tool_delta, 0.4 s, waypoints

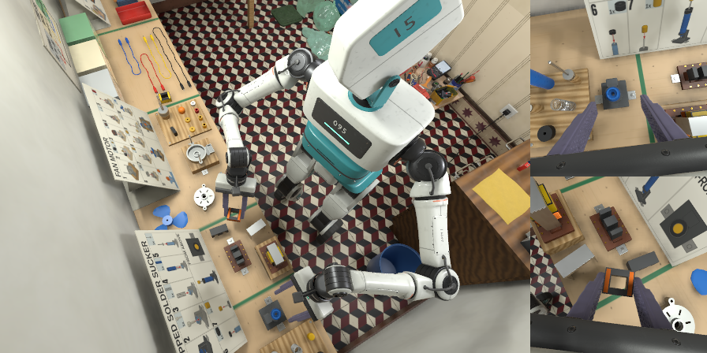R -55 1004 306, -6 91 -41, -99 0 14, 50. L 118 957 3, -38 90 -21, -47 0 88, 76. Camera 1887, 5 91 41, 100 -6 0

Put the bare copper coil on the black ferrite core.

R562506524514501469489 L500500500
